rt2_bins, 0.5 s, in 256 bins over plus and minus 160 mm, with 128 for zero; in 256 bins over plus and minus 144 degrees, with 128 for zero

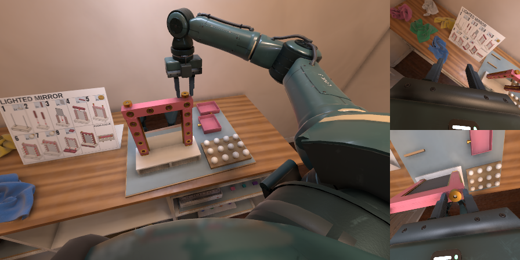R 519 -298 322, 0 0 -100, -33 -94 0, 37. L 460 272 491, 70 6 -71, 9 -100 0, 54. Base. Head -35 44. Camera 96 -47 610, 59 -41 -70, -57 -82 0

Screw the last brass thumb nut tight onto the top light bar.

0 128 128 128 128 128 156 203 128 128 128 128 128 128 129 128 128 128 128 128
